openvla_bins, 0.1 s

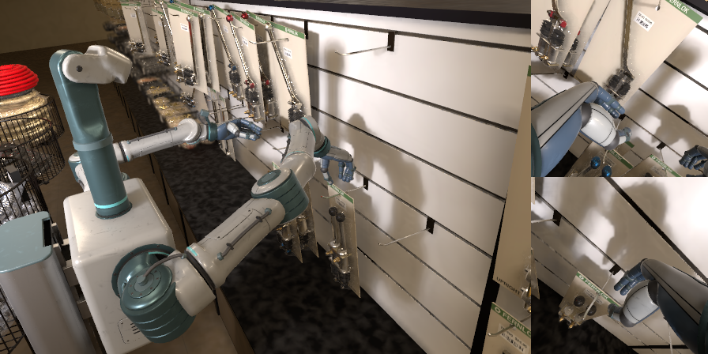R 216 4 1207, 14 86 49, 87 -35 36, 27, tips 15 27 122, 21 68 123, 4 69 123, -12 69 120, -27 70 108. L -34 -152 1363, 90 35 -24, -40 53 -75, 27, tips 15 -26 122, 21 -68 123, 4 -68 123, -12 -69 120, -28 -71 108. Camera 1564, -8 -88 -46

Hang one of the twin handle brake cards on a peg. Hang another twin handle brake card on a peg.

134 133 133 128 128 128 73 128 128 128 128 128 128 128 128 128 128 128 128 128 128 128 131 134 131 157 126 153 74 128 128 128 128 128 128 128 128 128 128 128 128 128 128 128
